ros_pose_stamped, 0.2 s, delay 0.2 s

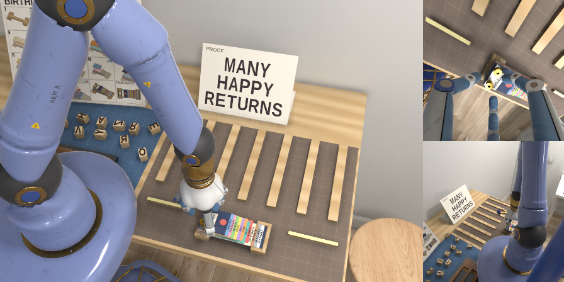R 270 -188 70, 0 0 -100, 33 -94 0, 48, tips 0 -34 147, 23 13 146, -31 18 147. Base. Camera -47 -514 896, 46 42 -78, 60 -80 -7
pose: {position: {x: 0.2700, y: -0.1882, z: 0.0698}, orientation: {x: -0.986, y: -0.166, z: 0.002, w: 0.001}}
gripper: {position: 0.0478}
thumb: {thumb_x: 0.0000, thumb_y: -0.0338, thumb_z: 0.1467}
index: {index_x: 0.0228, index_y: 0.0129, index_z: 0.1465}
middle: {middle_x: -0.0310, middle_y: 0.0177, middle_z: 0.1466}
base: {forward: 0.0000, left: 0.0000, turn_left: 0.000}

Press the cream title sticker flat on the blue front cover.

pose: {position: {x: 0.2722, y: -0.1874, z: 0.0558}, orientation: {x: -0.986, y: -0.164, z: 0.001, w: 0.001}}
gripper: {position: 0.0484}
thumb: {thumb_x: 0.0000, thumb_y: -0.0339, thumb_z: 0.1467}
index: {index_x: 0.0230, index_y: 0.0128, index_z: 0.1465}
middle: {middle_x: -0.0310, middle_y: 0.0178, middle_z: 0.1466}
